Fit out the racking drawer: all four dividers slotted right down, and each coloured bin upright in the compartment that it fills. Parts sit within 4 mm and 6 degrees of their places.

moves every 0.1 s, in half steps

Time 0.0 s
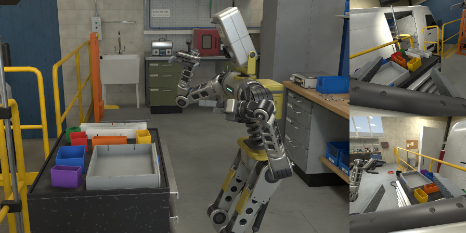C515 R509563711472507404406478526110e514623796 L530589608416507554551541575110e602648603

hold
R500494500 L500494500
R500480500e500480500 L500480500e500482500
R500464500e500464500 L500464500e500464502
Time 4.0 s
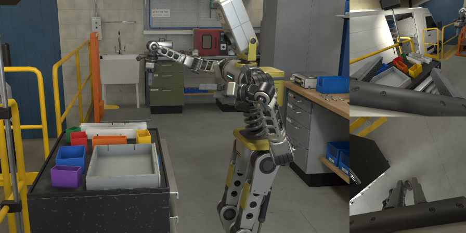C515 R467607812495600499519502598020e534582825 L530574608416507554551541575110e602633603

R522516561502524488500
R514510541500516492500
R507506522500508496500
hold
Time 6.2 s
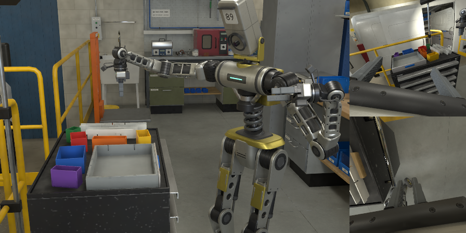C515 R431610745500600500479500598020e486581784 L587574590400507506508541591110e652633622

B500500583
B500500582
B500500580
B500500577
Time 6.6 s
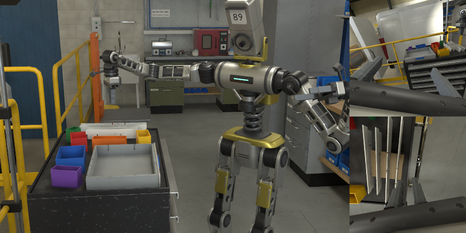C515 R426610705500600500456500590020e470581755 L616574593402507481486541590110e671633639

B500500574
B500500569
B500500564
L498500500 B500500557
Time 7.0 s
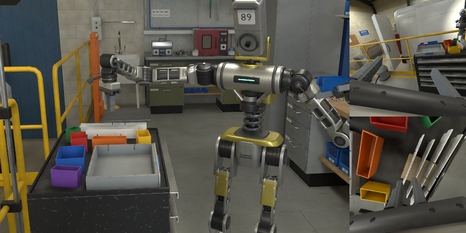C515 R431610670500600500438500579020e463581729 L640574600408507461467541585110e684633657

R500500502 B500500550
B500500543
B500500535
B500500526
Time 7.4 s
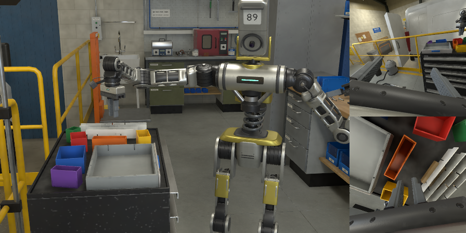C515 R437610649500600500428500570020e461581712 L653574607414507449456541580110e690633669

R500500502 L498500498 B500500517
R498500504 B500500509
B504500502
B514500500
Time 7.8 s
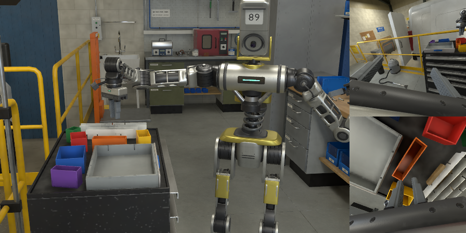C515 R439609644500600500426500567020e461581707 L656574609416507446453541578110e691633672

L498500498 B526500500
B539500500
B549500500
B557500501
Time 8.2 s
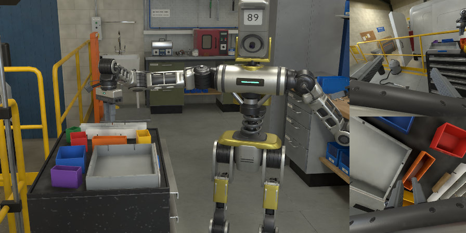C515 R435609630500600499426500567020e457581693 L652574594416507446453541578110e687633657

B562500501
B564500501
B565500500
B563500500
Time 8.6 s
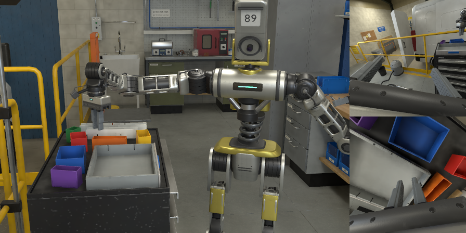C515 R427610603500600500426500567020e450581666 L645574568416507446453541578110e679633631

B558500500
B550500501
B541500501
B530500500
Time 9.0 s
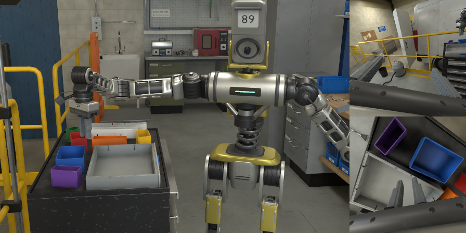C515 R421610581500600500426500567020e443581645 L639574546416507446453541578110e673633610

B518500500
B506500499
L502498504 B500500493
B498500482
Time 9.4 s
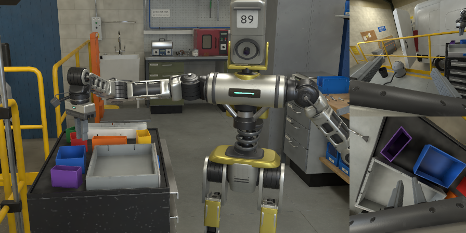C515 R420610578500600500426500567020e442581641 L637574542416507447454541579110e672633605

B499500469
R498502500500502500500 L498500498 B500500458
L498500500 B501500449
R500500502 L498500500 B501500440
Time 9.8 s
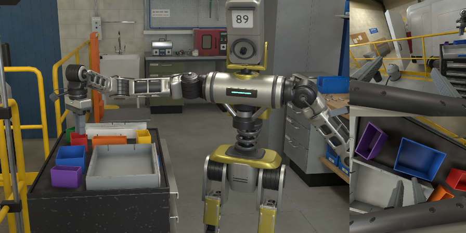C515 R413610597500600500435500576020e443581657 L625574535410507457463541584110e667633594

R500500502 B501500433
L498500500 B500500427
R500500502 B500500424
B500500422
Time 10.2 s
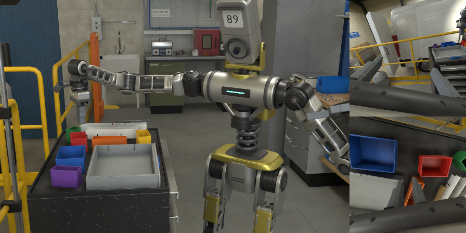C515 R407610632500600500453500588020e450581684 L601574526403507477482541589110e655633575

B500500421
B500500423
B500500426
B500500432
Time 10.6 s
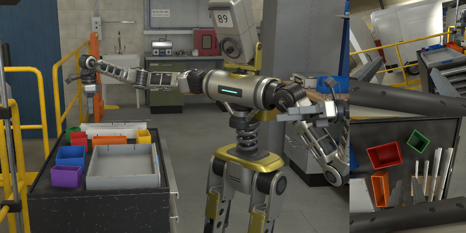C515 R410610670500600500474500597020e463581712 L574574523400507500503541591110e637633558

B500500439
B500500447
R500500498 B500500456
L502500500 B500500467
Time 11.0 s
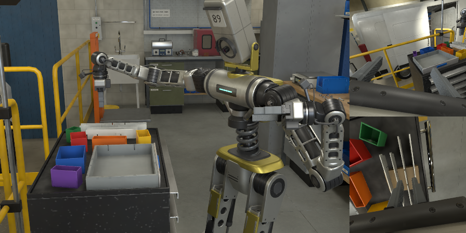C515 R417610697500600500491500600020e476581729 L555574525402507516518541589110e623633548

B500500479
R498498498 L502500498 B500500490
R498498496 L502500498
hold
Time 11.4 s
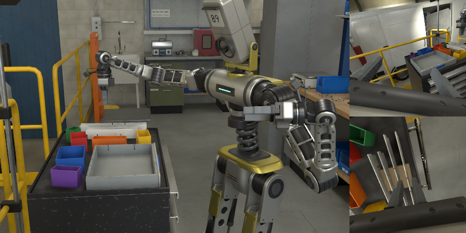C515 R419610702500600500495500600020e479581732 L550574526402507520521541589110e619633546

hold
hold
R506510500
R514522499
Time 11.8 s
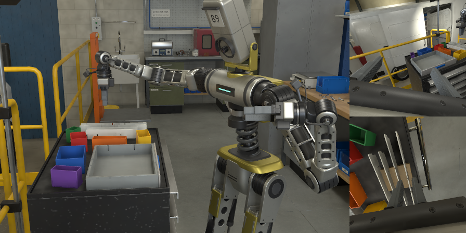C515 R419610702500600500494500600020e480581733 L550574525402507520521541589110e619633546

R524542497
R530556495
R532562495
R530558495500502498500
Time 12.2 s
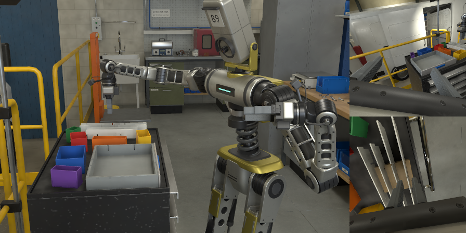C515 R425621701500600500495500600020e485581738 L550574525402507520521541589110e619633546

R520544497
R510526498
R504512498
R502504500
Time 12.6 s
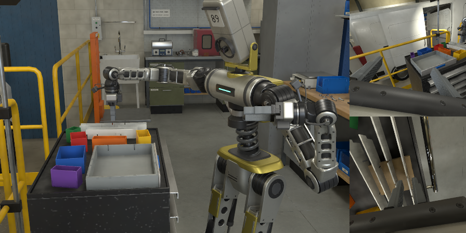C515 R428628701500600500495500600020e488581740 L550574525402507520521541589110e619633546

hold
hold
R500510500
R500520500
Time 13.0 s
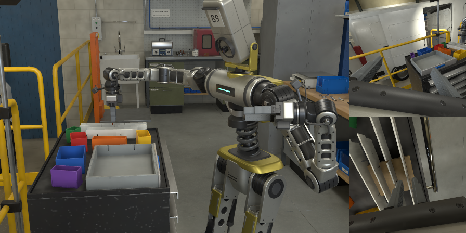C515 R428629701501600500495500600020e488581740 L550574525402507520521541589110e619633546

R500534502
R498542502
R498538502502500500500
R500524500
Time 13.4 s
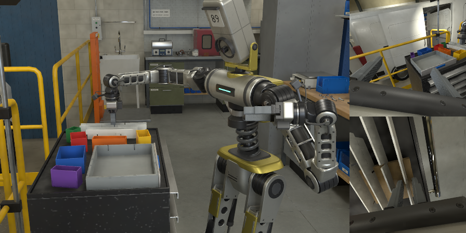C515 R428637701501600501495499600020e488582740 L550574525402507520521541589110e619633546

R500510500
R500502500
hold
R500500500500500500480
R500500500
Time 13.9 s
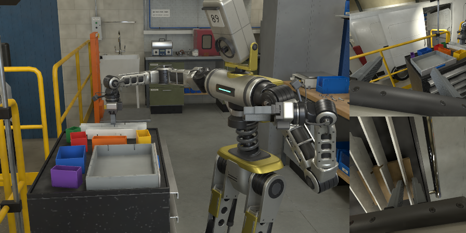C515 R428638701501600501495499600012e488582740 L550574525402507520521541589110e619633546

hold
hold
hold
hold
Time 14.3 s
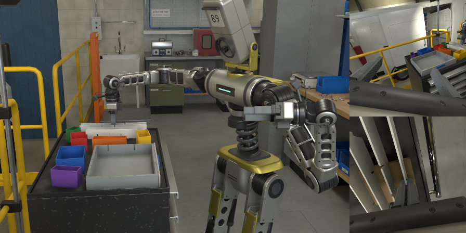C515 R428638701501600501495499600003e488582740 L550574525402507520521541589110e619633546

R500490500
R500478500
R500456500
R500440496
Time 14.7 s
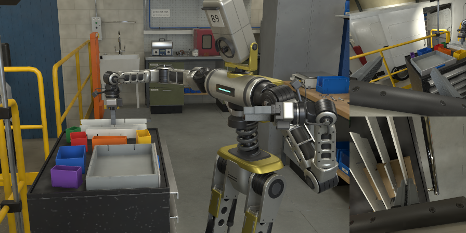C515 R428631701500600501495499600003e488581740 L550574525402507520521541589110e619633546

R501432484500506500500
R503436466500514500500
R504450442500522500500
R505468422500530500500
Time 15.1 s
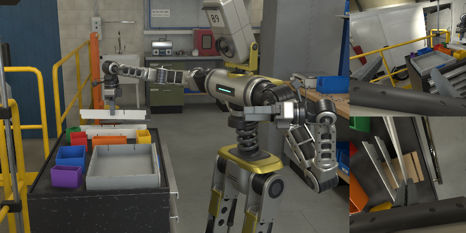C515 R429619692500600501508499600003e484582737 L550574526402507520521541589110e619633546

R508486402500536500500
R511498390500542502500e452520440
R509502384500544502500e455506438
R509502384498544500500e455490434
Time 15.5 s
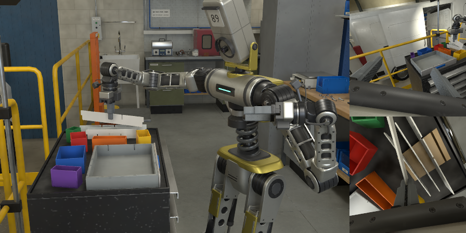C515 R431618668500600501538499593003e474586724 L550574525402507520521541589110e619633547

R509502384498546500500e457482430
R511504384500546500500e461482426
R511502386500544500500e465486421
R509502384498544500500e470492413
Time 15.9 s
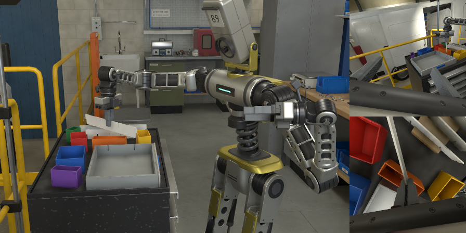C515 R433619644500600501566499575003e465582708 L550574525402507520521541589110e619633546

R509502384498546502500e474482409
R509502384500546502500e480482403
R509500386500544502500
R511502386498544500500
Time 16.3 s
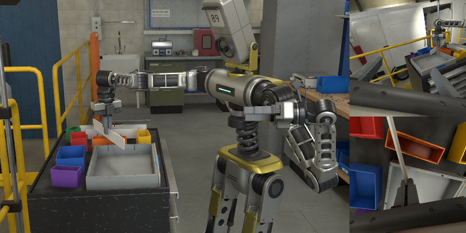C515 R435619619500600501587500549003e460580687 L550574525402507520521541589110e619633547

R511502386498546500500
R509504388500544502500
R508510398500538502500
R508516414500534502500
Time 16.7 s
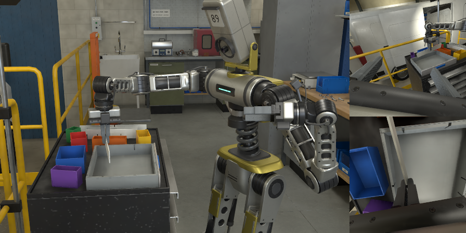C515 R437621596500600501598500521003e463579664 L550574525402507520521541589110e619633547

R505520438498526500500
R502522458498516500500
R501522480
R500516494500502500500
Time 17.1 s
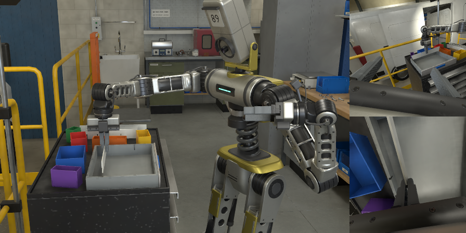C515 R437626588500600501599500510003e466580653 L550574525402507520521541589110e619633547

R500508500
hold
hold
hold
R500502500
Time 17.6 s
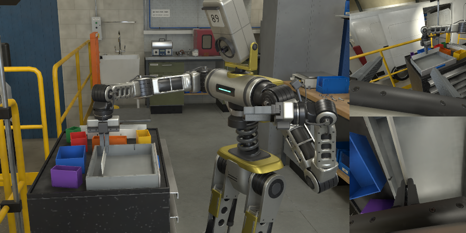C515 R437626588500600501600500510003e466580653 L550574525402507520521541589110e619633547

R500504500
R502508498498500502500
R502512498
R500518500
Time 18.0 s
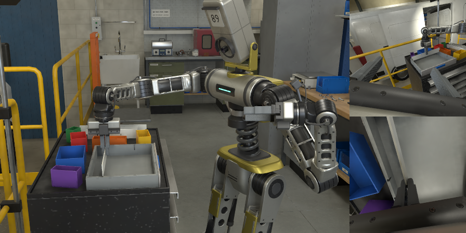C515 R437629588499600500600501510003e466581654 L550574525402507520521541589110e619633547

R500522500
R500526500
R500526500
R500526502
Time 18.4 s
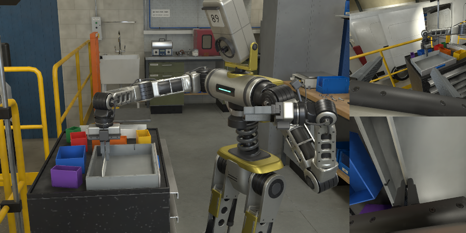C515 R437634588499600499600501510003e466584654 L550574525402507520521541589110e619633547

R500524502
R500524502
R500522502
R500520502
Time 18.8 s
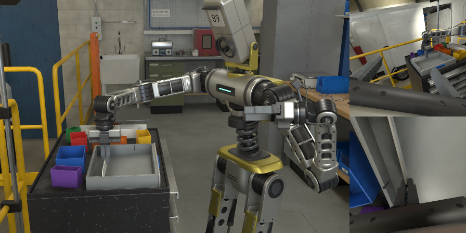C515 R437637588499600498600501510003e466586655 L551574526402507520521541589110e619633547

R500522502
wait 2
R500516502504500498500
R500510502506500498500
R500502502
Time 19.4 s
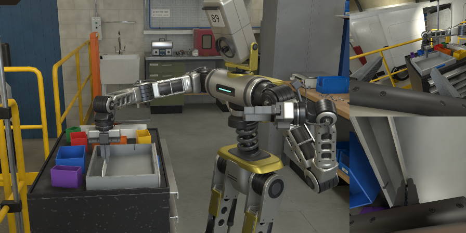C515 R437637588500600499600500510003e466585654 L551574526402507520521541589110e619633547

R500494502506500500500
R500486502508500500500
R500482500
hold
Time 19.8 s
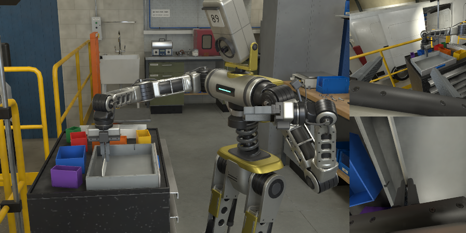C515 R437634588500600503600500510003e467584652 L550574525402507520521541589110e619633546

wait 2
R500498500
hold
R500502500502500500500
R500504502504500500500
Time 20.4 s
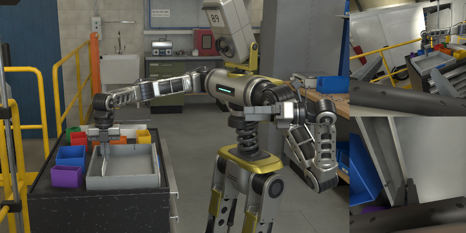C515 R437634588500600504600500510003e467583652 L550574525402507520521541589110e619633547

R500508500504500500500
R500510500504500500500
R502512500
R500512500
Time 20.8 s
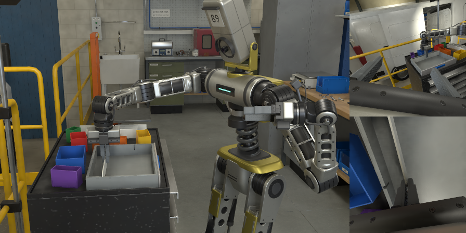C515 R437636588500600506600500510003e468584650 L550574525402507520521541589110e619633547

R500512500
R500512500502500500500
R500510500
R502508500
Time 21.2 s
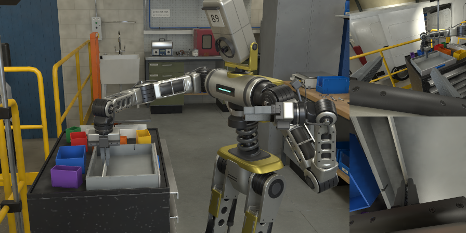C515 R437639588500600507600500510003e469585650 L550574525402507520521541589110e619633547

hold
hold
hold
R500502500500500500517
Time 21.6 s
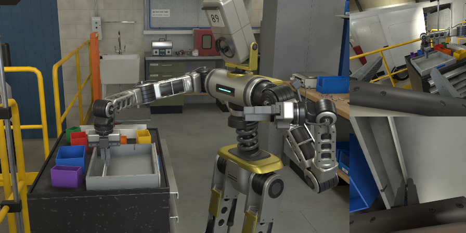C515 R437639588499600507600500510003e468585650 L550574525402507520521541589110e619633547

hold
hold
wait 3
R500490500
R500478502
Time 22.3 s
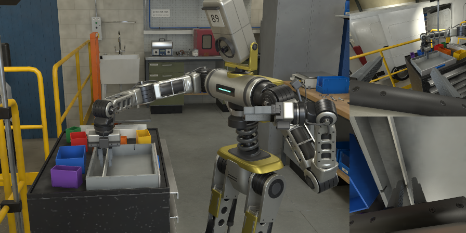C515 R437639588499600507600500510020e468585650 L550574525402507520521541589110e619633547

R497464514502496502500
R497458528502488502500
R494458552504478504500
R493464574506470504500
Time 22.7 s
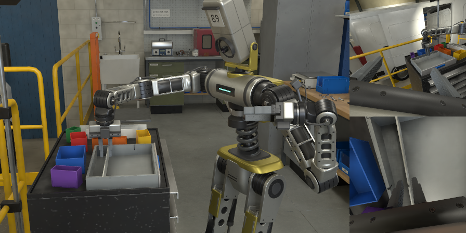C515 R437631594497600508598502518020e465582657 L550574525402507520521541589110e619633547

R492474598508462506500
R489484612508456508500
R489492620508452510500
R489494620510450510500
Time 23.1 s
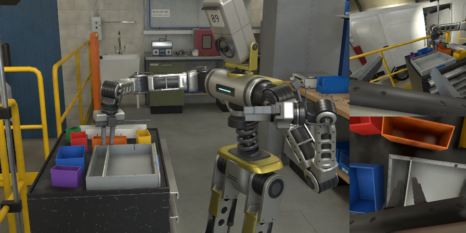C515 R435626617487598511587506548020e460580680 L550574525402507520521541589110e619633547

R489494620510450508500
R489494620510450508500
R489494620510450508500
R489494618510450508500
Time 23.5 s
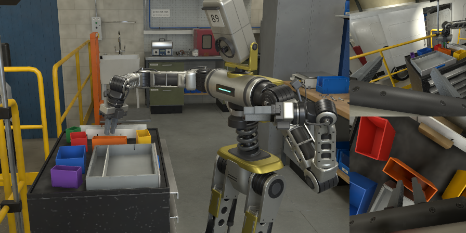C515 R432625643475596510563508577020e464579707 L550574525402507520521541589110e619633547

R489492618510452510500
R489492618510452510500
R489492618510450508500
R489494616510450508500
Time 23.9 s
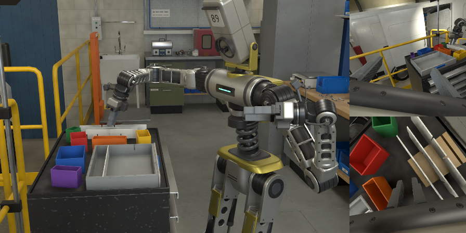C515 R430623668465594506531505595020e478578731 L550574525402507520521541589110e619633547

R490498608508454508500
R492504596508460508500
R493510574506468506500
R496516552504478504500
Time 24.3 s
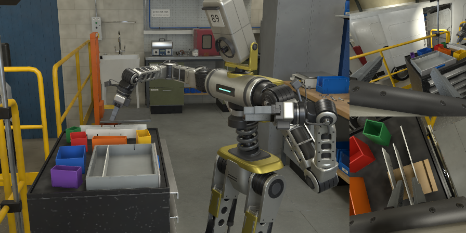C515 R428624688459591499501501600020e495576746 L551574526402507520521541589110e619633547

R497516530504488502500
R500514512502494502500
hold
hold
